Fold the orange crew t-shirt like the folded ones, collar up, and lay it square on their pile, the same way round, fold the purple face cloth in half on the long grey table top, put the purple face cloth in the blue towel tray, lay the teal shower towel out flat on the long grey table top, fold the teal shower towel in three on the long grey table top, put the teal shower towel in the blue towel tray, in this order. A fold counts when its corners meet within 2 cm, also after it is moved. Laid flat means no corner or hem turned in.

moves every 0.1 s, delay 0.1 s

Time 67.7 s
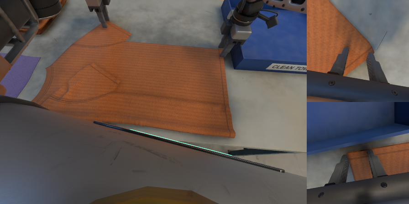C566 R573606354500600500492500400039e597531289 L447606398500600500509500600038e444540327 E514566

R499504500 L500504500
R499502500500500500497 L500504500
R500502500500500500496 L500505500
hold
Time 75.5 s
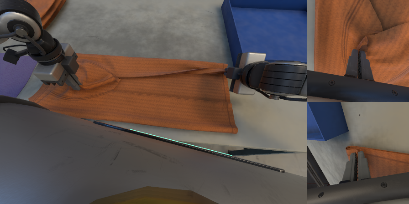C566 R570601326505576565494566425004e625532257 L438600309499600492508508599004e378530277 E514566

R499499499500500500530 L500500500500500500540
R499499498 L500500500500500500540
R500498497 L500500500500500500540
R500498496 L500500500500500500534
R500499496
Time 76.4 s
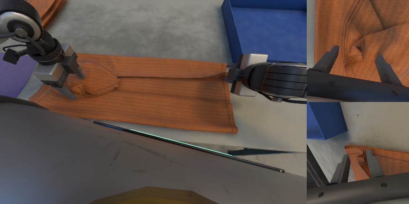C566 R569600324505576565493566425034e625532256 L438600309499600492508508599076e378530277 E514566

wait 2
R500500499
R500500499499500500500e499497502
R500501499496500500500e498493505 L502500498499500500500
R498501498493500500500 L503500497497500500500
R498502495490500501500 L503500495496500500500
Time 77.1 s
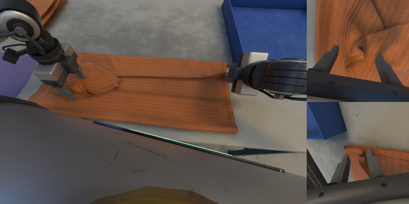C566 R569600323505579561494561421034e625529257 L439600309499599490508510599076e379531278 E514566

R499502494488500501500 L503500493495500501500
R499502492488500501500 L503499492495500501500
R499501491488500501500 L502499491495500500500
R499501491488500500500 L501499490495500500500
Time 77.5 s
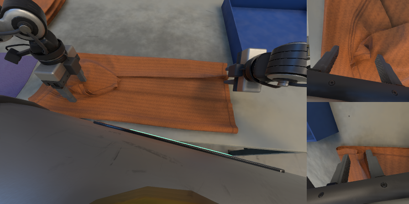C566 R568600320503589545493546411034e624525259 L440600305499598482508518598076e379531280 E514566

R499502490489500500500 L501499489494500501500
R498503487488500501500 L501498487492500501500
R499502485488500501500 L500497485491500500500
R499502484489500501500 L499497484491500500500
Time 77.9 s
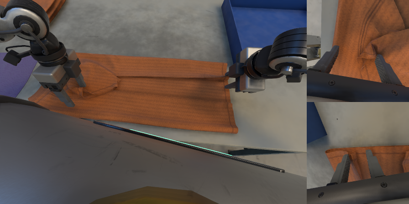C566 R568601314503596529492529405034e623523261 L440599299498596471508529595076e380531281 E514566

R498502482489500501500 L499497482491500501500
R499500480489500501500e498495501 L499497480491500501500
R499499480490500501500 L499496481491500501500
R498497482491500501500 L499494487493500501500
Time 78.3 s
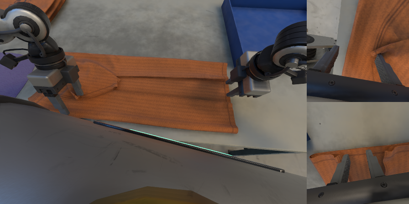C566 R567601306501599513492513401034e623521261 L440597291496591458507542591076e380531281 E514566

R499495484493500500500 L501492494496500500500
R500492487495500500500 L504490498
R500488490496501500500 L506487501
R501484492496500500500 L509483504501500500500e502495508
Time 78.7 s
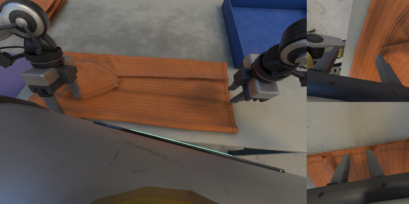C566 R567598300501600504491504400034e623520259 L441592290496589455507545589076e380531282 E514566

R501484494497500501500 L509483505e503494510
R501487496498500500500 L508487504501500500500e504496510
R500491498498500500500 L506491503
hold
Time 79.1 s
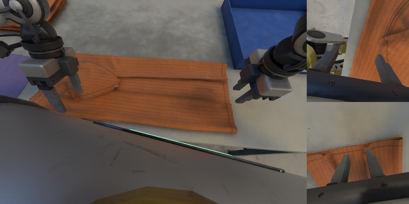C566 R567593298500600500492500400034e624518258 L445587291496590457507543590076e382530285 E514566

R500499500
hold
hold
R501499499500496500508 L509500507502497501491
R501498498500492500500 L519500515504493502500
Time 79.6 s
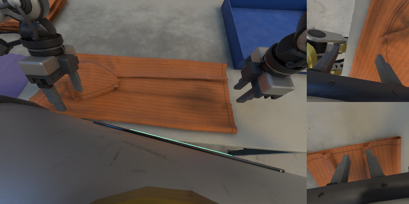C566 R567592298500600500494500400041e624518257 L447587293497591458505542590067e383530288 E514566

R502498497500488500500 L528500521506490502491
R502498496500485500500e501500496 L533500525507488502500e521494533
R501497495500484500500 L536500525507487503491e524493534
R501497495500484500500 L537500524507486503500e526495532
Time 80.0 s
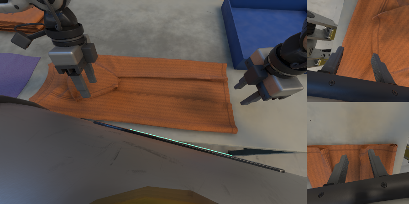C566 R568591296500600500515500401042e625517255 L460587303499594466488533593049e392528302 E514566

R501498496500485500500 L537500523507486503493e529495530
R501499496500485500500 L536500522507487503500
R500499496500484500500 L536500520507487503500
R500498497500484500500 L537500519508487502500
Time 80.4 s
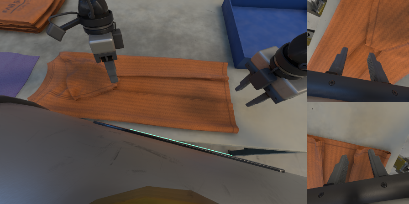C566 R568589294500600500539500408042e625517253 L477586313500597476467522592042e406525314 E514566

R500499497500485500500e500497499 L537501517508487502500
R500500496500485500500 L537500515507486503500
R500500496500484500500 L537500513507486503500
R500501497499485500500 L538500511507486502500
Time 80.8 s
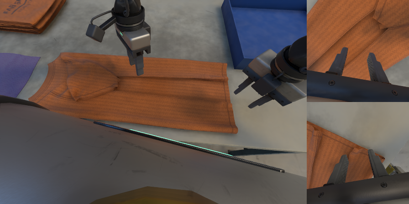C566 R568590293500600500560500420042e626517252 L493587320500599487448510585042e422523323 E514566

R499500497500486500500 L539500509505486501500
R499500497501486500500 L539501508504485500500
R499501497501486500500 L540502507504485499500
R498502498501486499500 L541502506504485499500
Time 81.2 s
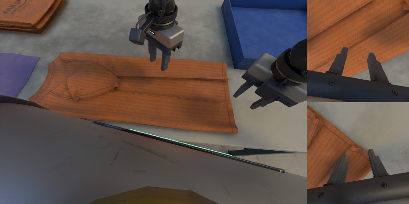C566 R568590291500600501576501435042e626518252 L511587323501600495430504571042e439523328 E514566

R497502498501486499500 L541503506504485499500
R497503498501486500500 L541503505504485499500
R497503498501486500500 L542504505504485499500
R497504498501486499500e499498503 L542504504504485499500
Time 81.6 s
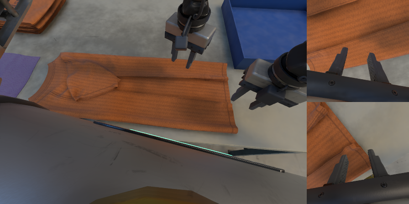C566 R567591291501600503588501453042e626518252 L530589326502600501415501553042e457523328 E514566

R496504498500486499500e499497504 L542505504503485500500
R496504498500486500500e500500502 L542506504504485500500
R497505499501486500500e499502502 L541507502504485499500
R497506498501487500500e498502503 L540507502504485499500
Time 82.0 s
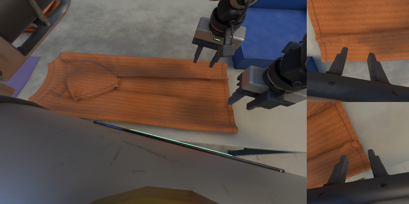C566 R565593290501600504596500474042e625518254 L548591327501600507405499531042e476525323 E514566

R496507498501487500500 L539509502504485499500
R497508499501488500500 L537510501504486499500
R497508499500492500500 L529511501502490499500
R498507499500496500500 L519511501501494499500
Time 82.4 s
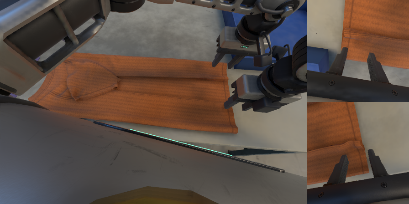C566 R563596289500600505600500490042e625519256 L564595328500599511401499512042e493529314 E514566

R499505500 L509507501501497499500
L503502500
R500500500
hold
hold
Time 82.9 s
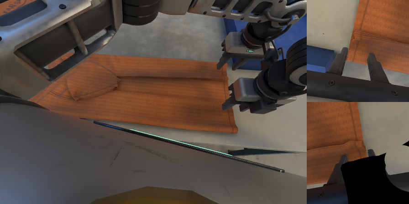C566 R563597289500600505600500492042e625520256 L567597328501599512400500509042e495531312 E514566

R499503500 L498503500
R497507499500500499500 L497508499
R495510499 L495512498
R495512499 L494513497500499499500
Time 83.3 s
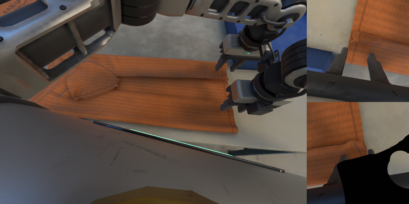C566 R562600289501600505600499492042e624521258 L565600327501599512400500509042e494532313 E514566

R496510499 L496510498
R497506500 L497507499
R499503500
hold
